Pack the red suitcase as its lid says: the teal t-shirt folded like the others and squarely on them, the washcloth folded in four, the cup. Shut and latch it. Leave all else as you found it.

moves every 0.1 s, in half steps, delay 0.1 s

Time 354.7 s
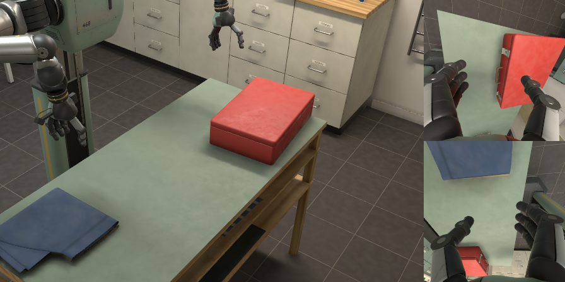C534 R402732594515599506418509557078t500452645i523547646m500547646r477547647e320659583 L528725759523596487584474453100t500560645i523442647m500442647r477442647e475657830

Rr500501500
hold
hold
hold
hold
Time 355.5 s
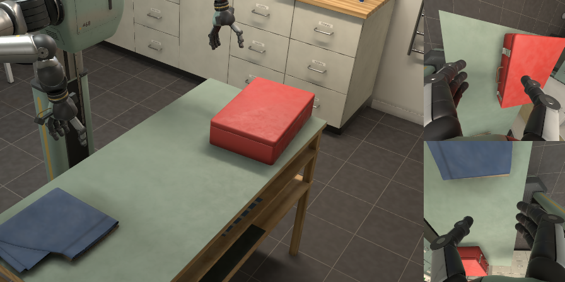C534 R402732594515599506418509557079t500451645i523548646m500548646r477548647e320659583 L528725759522597487584474453100t500560645i523442647m500442647r477442647e475657830

done
